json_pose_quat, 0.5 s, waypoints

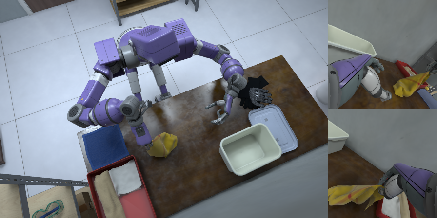R 546 -136 209, 11 0 -99, 99 5 11, 0, tips 16 43 122, 24 58 125, 6 56 124, -10 43 56. L 503 221 146, 0 -91 -42, -100 0 0, 67, tips 15 -6 125, 24 -88 126, 6 -88 125, -10 -40 66. Base. Camera 768 -129 1200, -33 11 -94, 33 94 0
{"right": {"position": [0.546, -0.136, 0.209], "rotation": [0.038, 0.688, 0.724, 0.037], "gripper": 0.000, "thumb": [0.016, 0.043, 0.122], "index": [0.024, 0.058, 0.125], "middle": [0.006, 0.056, 0.124], "ring": [-0.010, 0.043, 0.056]}, "left": {"position": [0.503, 0.221, 0.146], "rotation": [0.382, 0.593, -0.597, 0.381], "gripper": 0.067, "thumb": [0.015, -0.006, 0.125], "index": [0.024, -0.088, 0.126], "middle": [0.006, -0.088, 0.125], "ring": [-0.010, -0.040, 0.066]}, "base": [0.000, 0.000, 0.000]}

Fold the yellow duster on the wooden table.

{"right": {"position": [0.558, -0.118, 0.281], "rotation": [0.038, 0.687, 0.724, 0.039], "thumb": [0.017, 0.051, 0.119], "index": [0.023, 0.053, 0.123], "middle": [0.006, 0.053, 0.123], "ring": [-0.011, 0.043, 0.056]}, "left": {"position": [0.512, 0.193, 0.137], "rotation": [0.404, 0.580, -0.583, 0.400], "gripper": 0.063, "thumb": [0.015, -0.009, 0.124], "index": [0.023, -0.086, 0.125], "middle": [0.006, -0.086, 0.125], "ring": [-0.010, -0.041, 0.065]}}
